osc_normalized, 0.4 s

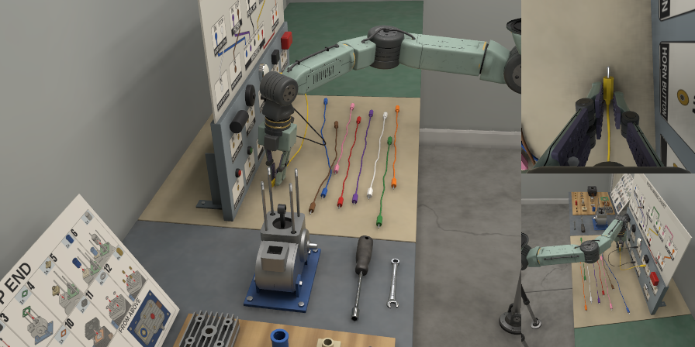R 836 240 22, 10 -2 -99, 98 -20 10, 12. Base. Camera 513 1501 812, 24 -82 -52, -97 -23 -8

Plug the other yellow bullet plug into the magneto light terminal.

[-0.124, -0.016, 0.177, 0.019, -0.002, -0.029, 1.00, 0.000, 0.000, 0.000]
